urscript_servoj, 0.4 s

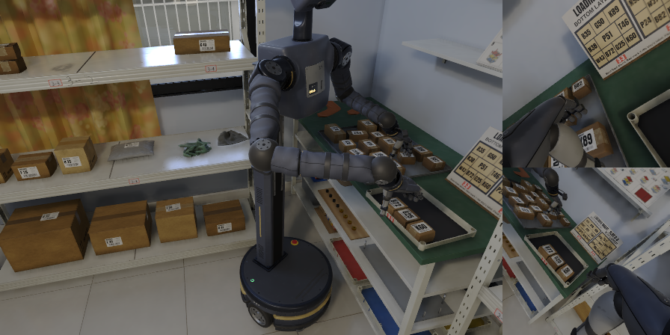R joints 55 49 -60 84 104 -61 -56, 559 -194 295, 3 13 -99, 23 96 14, 96, tips 15 -12 123, 21 106 124, 4 106 125, -13 107 122, -28 104 102. L joints -17 42 -12 117 -2 -87 90, 363 398 135, 0 -1 -100, -47 -88 0, 85, tips 15 4 125, 21 -97 125, 4 -96 126, -13 -97 122, -27 -96 107. Torso joints 923. Base. Camera 806 -1077 940, -60 61 -52, 73 68 -4
servoj([0.9681, 0.8532, -1.0500, 1.4747, 1.8168, -1.0731, -0.9838]) # right
rq_move(0) # right
set_thumb([0.015, -0.012, 0.123]) # right
set_index([0.021, 0.106, 0.124]) # right
set_middle([0.004, 0.106, 0.125]) # right
set_ring([-0.013, 0.107, 0.122]) # right
set_little([-0.028, 0.104, 0.102]) # right
servoj([-0.2896, 0.7289, -0.2113, 2.0497, -0.0430, -1.5207, 1.5755]) # left
rq_move(29) # left
set_thumb([0.015, 0.004, 0.125]) # left
set_index([0.021, -0.097, 0.125]) # left
set_middle([0.004, -0.096, 0.126]) # left
set_ring([-0.013, -0.097, 0.122]) # left
set_little([-0.027, -0.096, 0.107]) # left
set_torso([0.923])
set_base([0.000, 0.000, 0.0000])

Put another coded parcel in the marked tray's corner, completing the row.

servoj([0.9687, 0.8536, -1.0501, 1.4755, 1.8160, -1.0733, -0.9830]) # right
servoj([-0.6916, 0.8237, -0.0088, 2.1474, -0.0480, -1.3471, 1.7054]) # left
set_thumb([0.015, 0.003, 0.125]) # left
set_index([0.021, -0.097, 0.126]) # left
set_middle([0.004, -0.097, 0.126]) # left
set_ring([-0.012, -0.097, 0.122]) # left
set_little([-0.027, -0.097, 0.106]) # left
